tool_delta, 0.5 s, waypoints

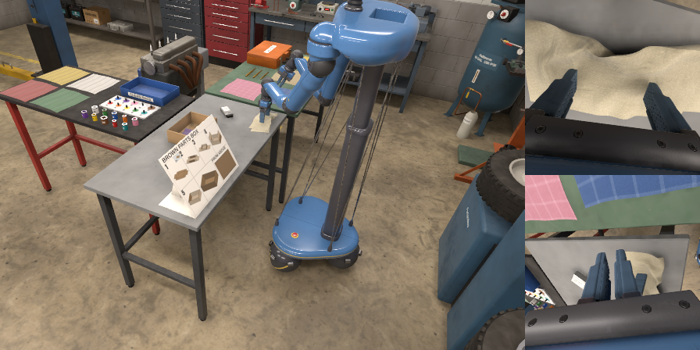R 158 931 2090, -41 91 11, 82 42 -38, 12. L 75 1067 1911, -2 100 1, -35 0 -94, 89. Base. Camera 1093, 4 62 78, 100 -6 0

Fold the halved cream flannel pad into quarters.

R500500499 L515501479501483496484 B500500500
